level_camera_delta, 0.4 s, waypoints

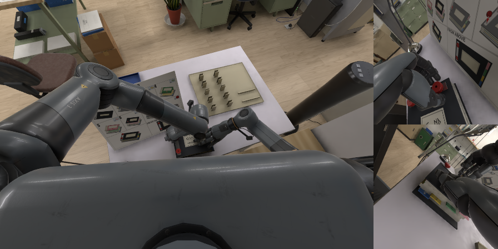R 139 774 229, -24 97 -4, -92 -24 -30, 27, tips 58 103 74, 33 142 97, 6 152 102, -22 145 97. L -56 717 232, 0 100 0, 94 1 33, 30, tips 17 -24 124, 26 -70 124, 6 -70 125, -13 -41 66. Base. Head -4 68. Camera 1500, 0 93 38, 100 0 0

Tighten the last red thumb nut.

R504501497501499492484t500500500i500499500m497481516r500500500 L500489501500500500506t500503500i500497500m500497500r500500500 B500500500
